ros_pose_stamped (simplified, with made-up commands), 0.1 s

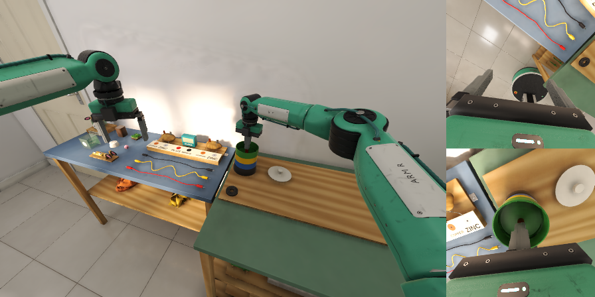R 787 -184 152, 1 0 -100, -58 -82 0, 0. L 632 262 315, 0 0 -100, 0 -100 0, 110. Base. Camera 145 -7 586, 82 -8 -56, -9 -100 0
right_pose: {position: {x: 0.7871, y: -0.1835, z: 0.1516}, orientation: {x: -0.953, y: 0.303, z: -0.005, w: 0.000}}
right_gripper: {position: 0.0000}
left_pose: {position: {x: 0.6320, y: 0.2619, z: 0.3146}, orientation: {x: 1.000, y: 0.001, z: -0.001, w: 0.000}}
left_gripper: {position: 0.1100}
base: {forward: 0.0000, left: 0.0000, turn_left: 0.000}

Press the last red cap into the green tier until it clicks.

right_pose: {position: {x: 0.7875, y: -0.1839, z: 0.1445}, orientation: {x: -0.953, y: 0.302, z: -0.005, w: 0.000}}
left_pose: {position: {x: 0.6321, y: 0.2618, z: 0.3146}, orientation: {x: 1.000, y: 0.001, z: -0.001, w: 0.000}}
base: {forward: -0.0001, left: 0.0001, turn_left: 0.000}
